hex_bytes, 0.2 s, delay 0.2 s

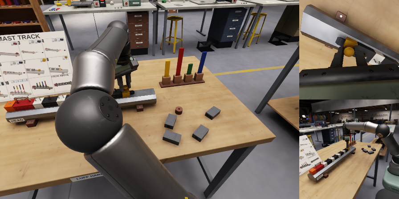R -107 377 519, 0 100 0, -72 0 -69, 27. Base. Head -10 41. Camera 1331, 0 66 76, 100 0 0

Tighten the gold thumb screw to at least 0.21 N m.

800800800800800800D95800800800800800
